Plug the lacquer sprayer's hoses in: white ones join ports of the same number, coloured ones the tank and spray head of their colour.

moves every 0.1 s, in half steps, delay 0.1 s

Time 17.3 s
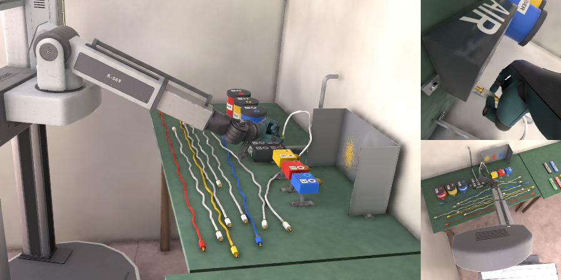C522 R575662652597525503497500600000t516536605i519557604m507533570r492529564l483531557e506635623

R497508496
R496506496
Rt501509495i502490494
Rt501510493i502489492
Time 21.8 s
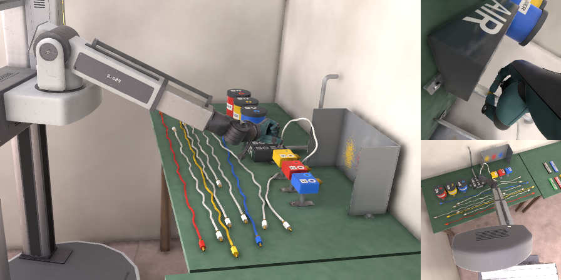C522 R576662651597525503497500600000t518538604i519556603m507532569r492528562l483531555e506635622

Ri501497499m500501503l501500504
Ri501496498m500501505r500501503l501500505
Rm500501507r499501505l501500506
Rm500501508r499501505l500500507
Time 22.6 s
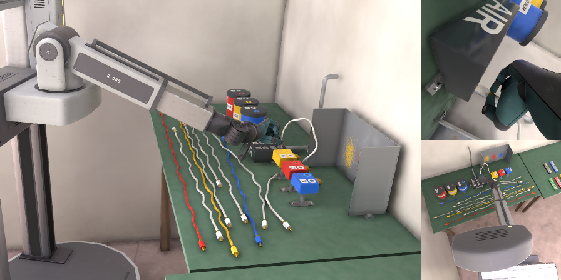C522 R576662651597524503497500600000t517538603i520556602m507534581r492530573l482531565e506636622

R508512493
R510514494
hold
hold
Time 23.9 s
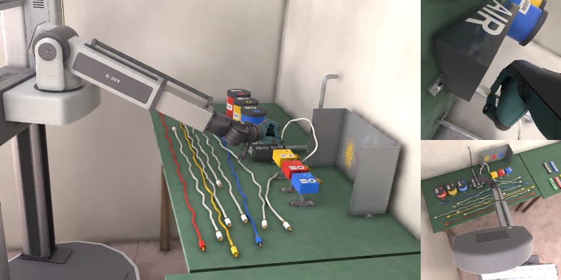C522 R576662651597525503497499600000t516539603i519557602m506535581r492530574l482531566e507636622

R506518501
R508514497
R507514495
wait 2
R504506496t503501500i500496499m500500501l501500502
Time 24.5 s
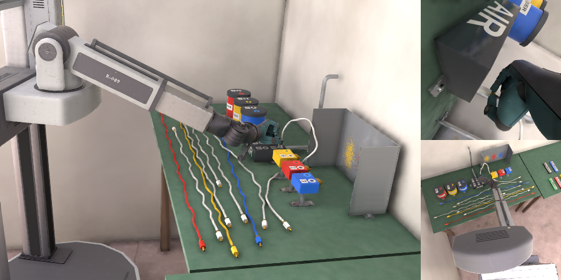C522 R576663651597525503497499600000t515539602i519557602m506535582r492530574l482531566e507636622

R504500497500500500500t503496503i500502501m500501503r500501502l500501502
R504500497t502492502i499507502r500501503l500500504
R497500496t501490502i499510503m500501503r500501503
R470496496i498509502m500501503l500501502
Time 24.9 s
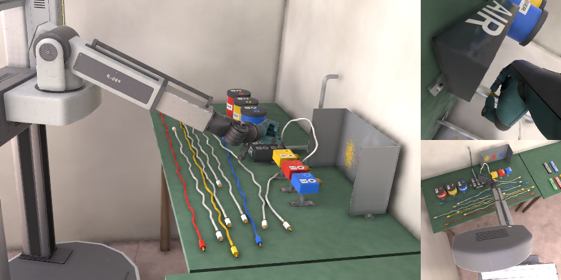C522 R575662651597526503497499600002t517532604i519563604m506535585r492531577l482531569e506636622

R439488496t501496499l500501502
R419474497i500501500
R419458497
R438436498500502500500i500499500
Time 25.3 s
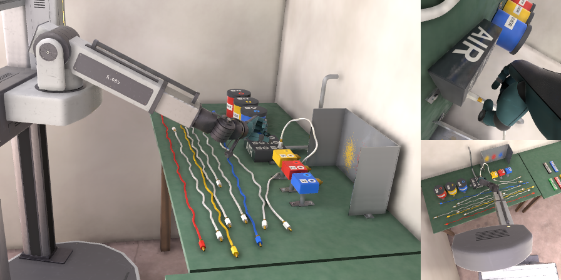C522 R560657650597525503497499600008t518528604i518567605m506536587r492531578l482532570e490630621

R460420504504506500500
R469430529518516505500
R471450557529526513500
R477482580537530521500
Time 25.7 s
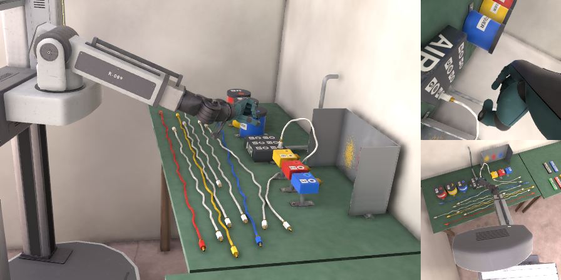C522 R552642656595530495509488599008t518528603i518567605m506536587r492531578l482532570e479618630

R480504593538530526500
R476514596539528533500
R472510591538528535500
R475504568530522529500
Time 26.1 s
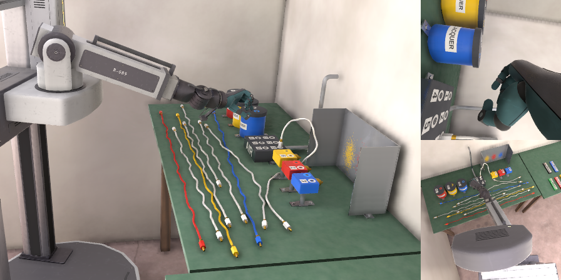C522 R545645678581556486539465585008t518528603i518567605m506536587r492531578l482532570e473615650

R478502547522514522500
R482500536518510518500
R486500533517512515500
R478500543521514524500
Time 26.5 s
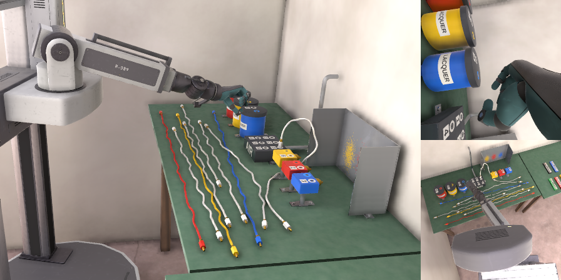C522 R540645687571569488552460575008t518528603i518567605m506536587r492531578l482532570e471612659

R463500560529518535500
R452502568533520546500
R451506567534520548500
R447512561530520551500
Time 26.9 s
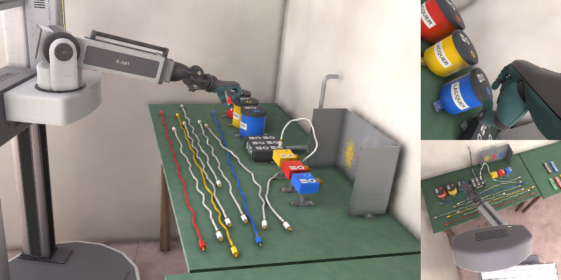C522 R530647700547588496573464558008t518528603i518567605m506536587r492531578l482532570e468605671

R444520553528518552500
R443528543526518556500
R439542532522518558500
R440552521519516556500
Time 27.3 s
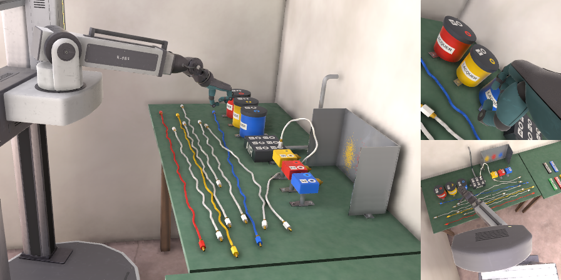C522 R516654711509599510590488542008t518528603i518567605m506536587r492531578l482532570e468602677

R445562512514516556500
R459564506510512547500
R476560503505508534500
R490542502502506519500
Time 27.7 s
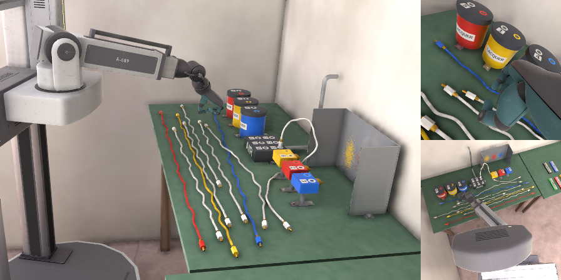C522 R505667714477596518593516533008t518528603i518567605m506536587r492531578l482532570e472608679

R498518499
hold
R502500496
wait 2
R505518512t499501501i500498500
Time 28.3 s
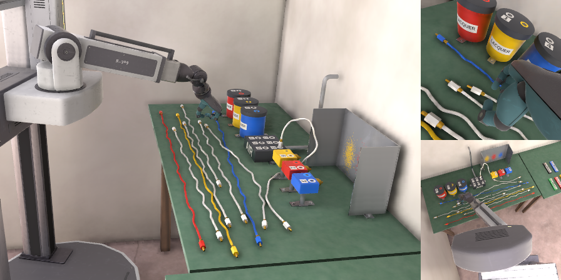C522 R504669714474595518593519532008t518528603i518567605m506536587r492531578l482532570e472610679

R509536527t499500500i500499499
R508544529t500507498i501493497m500499498r500500498l501500499
R505540521t500501500i500499500m500501500r499500500l500500501
R504532509502502501500t500501500i500498500m500501500l500500501
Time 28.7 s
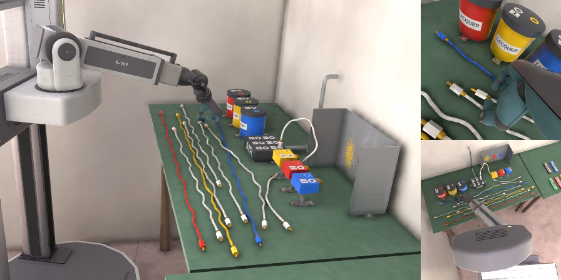C522 R505676719474595518593519532003t518531603i518563604m506536586r492531578l482532570e474617685

R503524499t501508497i502491496m500499498r500499497l501500498
R504514497500500500500t500499500i500500501m500500501r500500499l501500500
R504508500t500499501
Rr500500501
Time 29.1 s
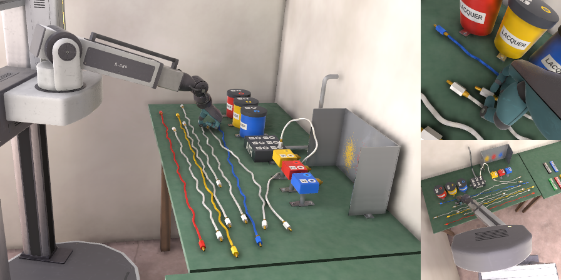C522 R506681720474595519593519532000t518533602i519560603m506536586r491531577l482532569e475620685

R501504498l500501501
Ri499503500
Ri499503501
Ri499503501
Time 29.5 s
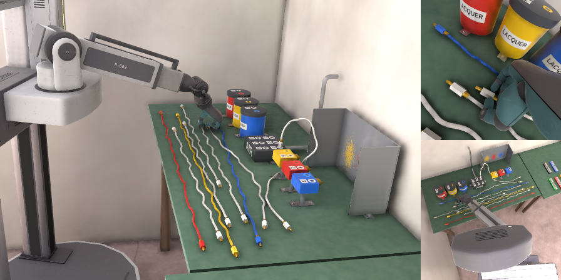C522 R506681720474595519593519532003t518532604i518562604m506536587r491531578l482532570e475621685

Ri499503502
Rt500502500i500500501
Rt500505500i500497500
Ri501496500
hold
Rt500500499i500499500
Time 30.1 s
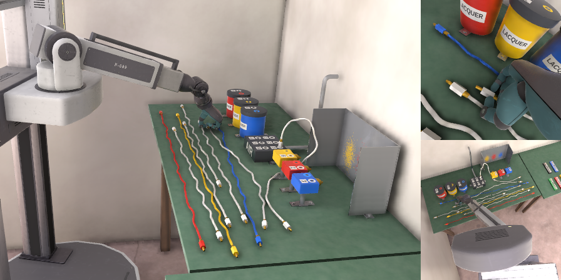C522 R506682720474595519593519532000t518535604i519560604m506536587r491531578l482532570e475621685

Rt500504497i500496498m500499497r500499497l501499498
Rt501508496i501493496m500498496r500499496l502499496
Ri502492496m500498496r500499496
R504498497t501508496m500498496r500499496l502500496
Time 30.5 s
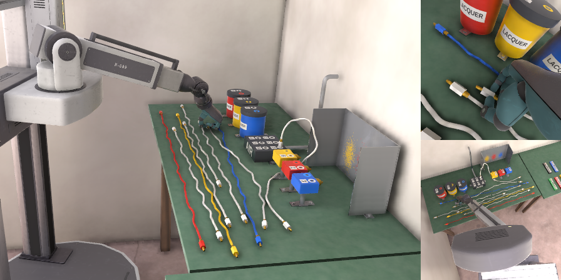C522 R506682720474595519593519532000t518535604i519559603m506535584r491530576l482531567e475621685

R504492497t500509496m500498496r500499496l502499496
R501484498m500499496r500499496l501499496
R501478498t500510495i500493497m500499496r500499496l501499496
R501474498t501508495i500495497m500499496r500499496l500500496
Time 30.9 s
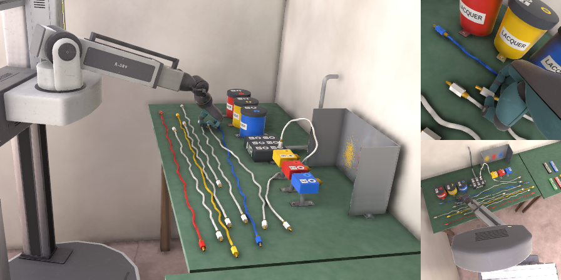C522 R506679720474595519593519532000t517536605i520557603m506533579r492529571l484530562e475618685

R501468498t501505497i500497499m500499496r500499496
R501468498t501504498m500499496r500499496
R501478498m500500497r500500497
Rt500504497r500501498l500500501
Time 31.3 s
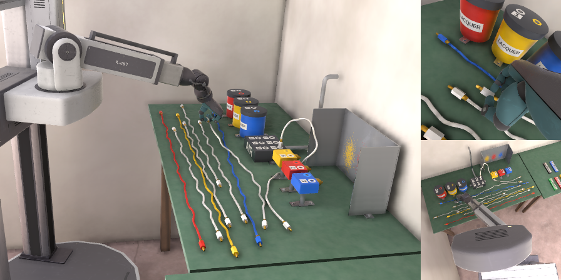C522 R506673720474595519593519532000t518536605i519558603m507532574r492528568l483531559e474613685

hold
hold
hold
R503462499500494487500t500505497i501496498m500500501
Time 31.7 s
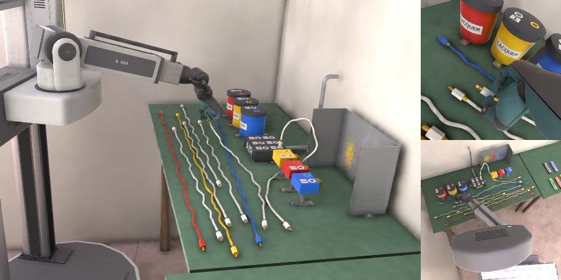C522 R506673720474595519593519532000t518536605i519558603m507532573r492529567l483530559e474613685

R504424500498490472500t500507496i501493496m500500499r500500497
R522412505497486462500m500500498l501501499
R546416512494484454500t500509495i501492495r500500497
R564424515491484451500t501511493i502490494m500500498r500500497
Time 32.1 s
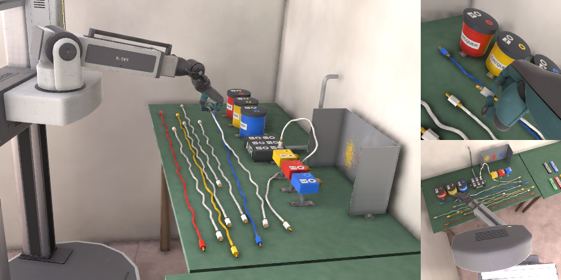C522 R512656721498599514591496541000t517536605i519557603m507532572r492529565l483531558e469603685

R571432515489482452500t501513492i503489493
R575440515487482451500t501514491i503488492
R574446513486484453500t501516489i503486490m500500499
R574448508483482453500
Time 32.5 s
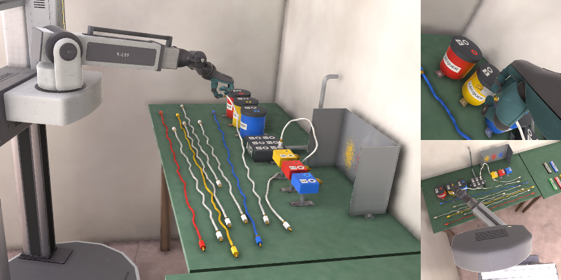C522 R526644724527596508581473552000t518536605i519557603m507532571r492529565l483531557e473598688

R571448502481482453500
R566446489481484453500
R557446471479486453500
R544454444476486454500
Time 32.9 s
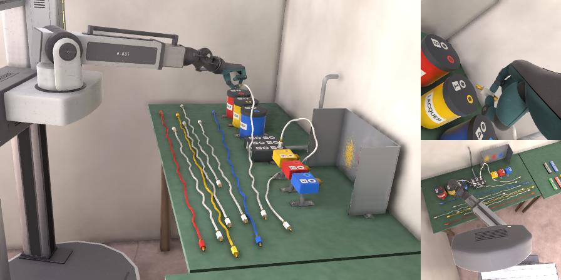C522 R542632723557582500561457566000t518536605i520557603m507533570r492529565l483531557e478597687

R531466426474488458500
R519480436480492472500
R513492457486494484500
R512498468490496488500t501514490i502488491l501500500
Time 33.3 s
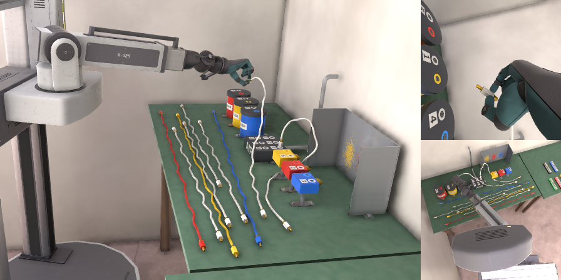C522 R548625711576564494544455578000t518536605i520557603m507532570r492529565l483531557e478599677

R510498471491498491500t500509494i501492495m500500499r499500498l500500499
R511496470491498491500t500507495i501494496
R512496468492498489500
R509496469490498488500r500500499l501500501
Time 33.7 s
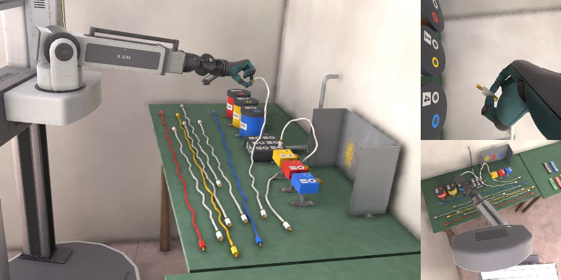C522 R550625705581558491539458582000t518536605i519557603m507532570r492529564l483531556e478600672

R514498451482494487500
R524502422472492479500
R530506401467488477500
R533508395464488478500
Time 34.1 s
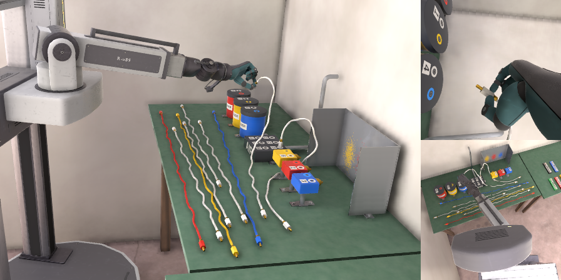C522 R554624692589544487529466589000t518536605i520557603m507532570r492529564l483531556e481603660

R531512399465492480500
R531520399468492484500
R531532404470492489500
R530546410472494493500
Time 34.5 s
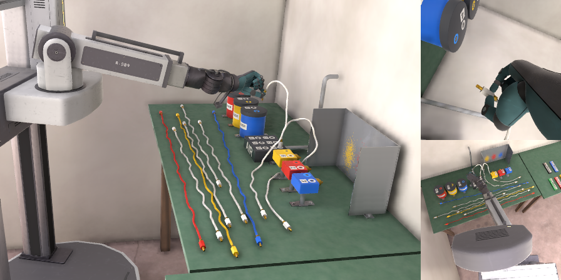C522 R560627670595528486519487597000t518536605i520557603m507532570r492529564l483531556e486608643

R527564437479496498500
R525580477487498503500t500508495i501492495
R527586505495498502500t500510494i501491494
R530582515t500511493i502490493
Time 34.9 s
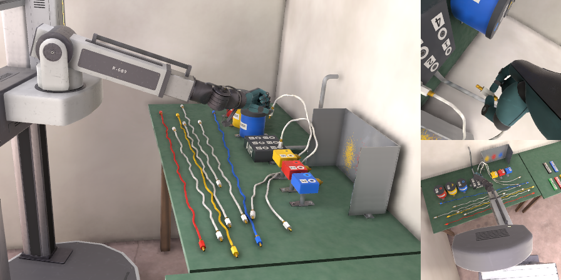C522 R566642660596524486515500599000t518536605i520557603m507532570r492529564l483531556e493620637

R532570512t500513492i502488492
R530558504t501514491i503487491
R519538498499500502500t501516489i503486489
Rt500511493i502490493
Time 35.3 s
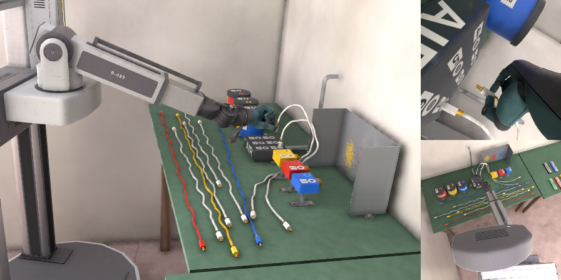C522 R573657662596524486515500599000t517536605i519557603m507532569r492529564l483531556e499631639

R502502496t499507496i501493496
hold
hold
hold
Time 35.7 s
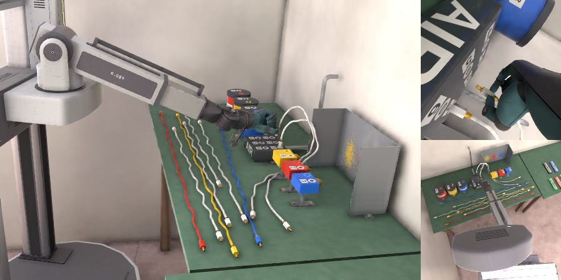C522 R573657662596524486515500599000t516536605i519557603m507532569r492529564l483531556e499631639

hold
R503512499
R503524499
R502522501
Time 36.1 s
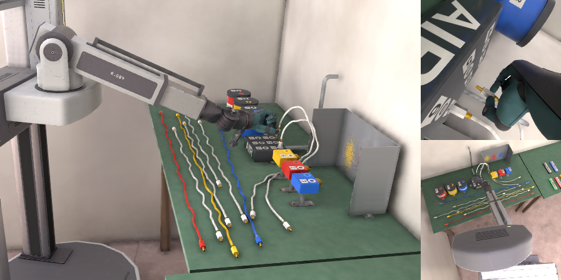C522 R573659662596524486515500599000t516536605i519557603m507532569r492529564l483531556e500633639

R500512500
R501508498
R499508497
R498506499
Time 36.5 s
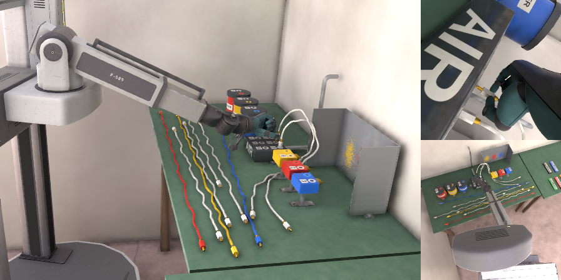C522 R573662662596524486515500599000t516536605i519557603m507532569r492529564l483531556e500635639

R496506500
hold
Rt502508495i502492494
Rt502510494i502490493
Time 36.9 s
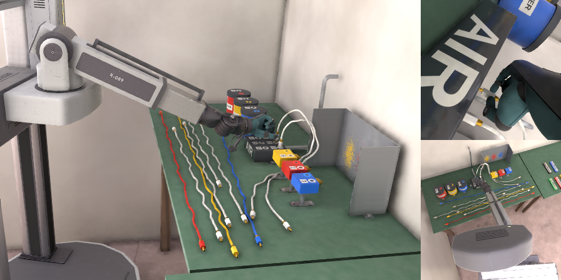C522 R572663663596524486515500599000t515536605i519557603m507532569r492529564l483531556e499636639

Rt503511493i503489492
Rt503513492i501488492
R499502497t503514491i501487491
Rt504516489i504486489
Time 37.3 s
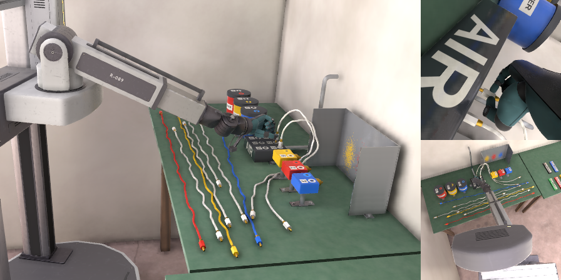C522 R572663663596524486515500599000t515536605i519557603m507532569r492529564l483531556e499636639

Ri503486489
hold
hold
hold
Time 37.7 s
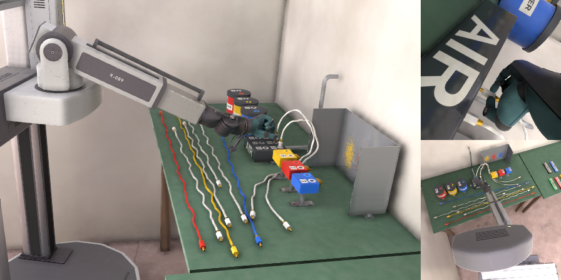C522 R572663662596524486515500599000t515536605i519557603m507532569r492529564l483531556e499636639

hold
R500504500t504519487i504483487m500500501
R500506500t506528476i506477477m500500502l501500502
R502508496t507531472i507475473m500500501
R503512495t508532471i508474472l501500501
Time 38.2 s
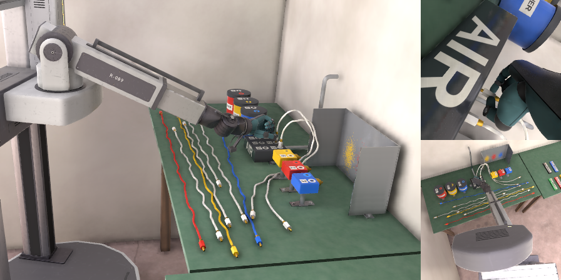C522 R572663663596524486515500599000t515537605i519557603m507532571r492529564l483531557e499636639

R503516495
R504518496i508473471m500500499
R504518497
R504518497
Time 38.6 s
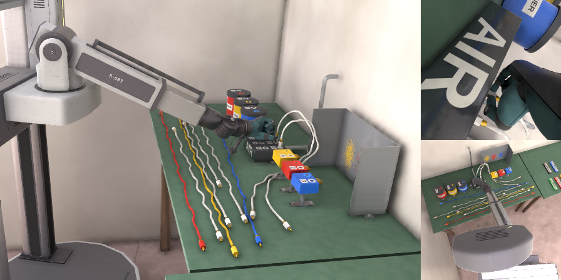C522 R572665662596524486515500599000t514539605i519558603m507532570r492529564l483531557e499638638

Ri508473472
R504514496
hold
hold
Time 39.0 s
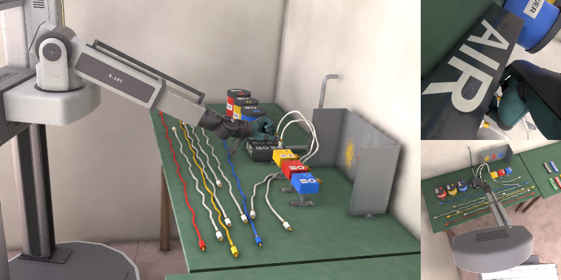C522 R572665662596525486515500599000t512539604i519559603m507532570r492529564l483531557e500638638

hold
R502506496t508524480i506477481
R501500498t503509495i502491495r500500499l501500500
Rt500499500i500501500r500500501l500500501
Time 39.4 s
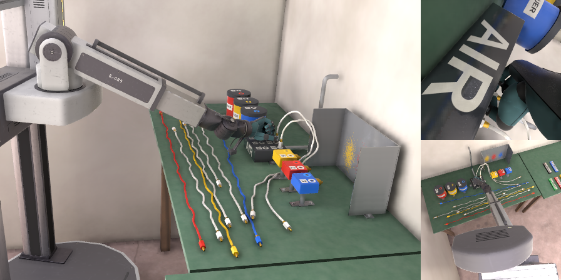C522 R572665662596525486515500599000t512539604i519559603m507532570r492529564l483531557e499638639

R501498498r499500500l500500501
R504492497t500499500i499501500r500500499l500500501
R508482497i499501500r500500499l501500500
R508476497t500497500i500503501l501500500
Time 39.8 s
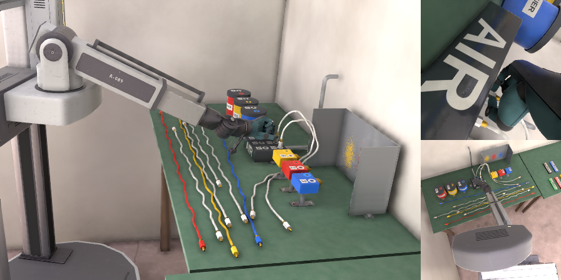C522 R573663662596525486515500599000t512537605i519561604m507532570r492529565l483531557e499636639

R507478499t501493500i499506501m500500504r500500503l500500503
R505486498t503493501i499507502m500501507r499501507l500499506
Rt504495500i499503501m500503510r499501505l500501509
Rm500502509r500500503l500500505
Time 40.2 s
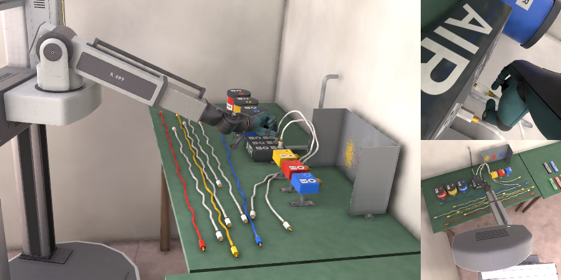C522 R574660662596525486515500599005t515530605i518567605m507533576r492529570l483530562e500633639

Rt502500499i500498500m500503506r500501503
Rm500501503r500501503l500501502
Rt501500500m500501503l500501503
R501502498t501503500i501497499m499501505r499501505l500502506
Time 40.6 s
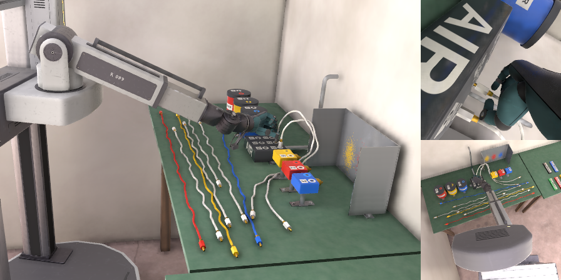C522 R574660662596525486515500599005t517530604i518566605m507535583r492530574l482531565e500634639

R501504498t501504500i501495499
R501504498i501495499
Rt500503500i500495499l500500502
Ri500495499
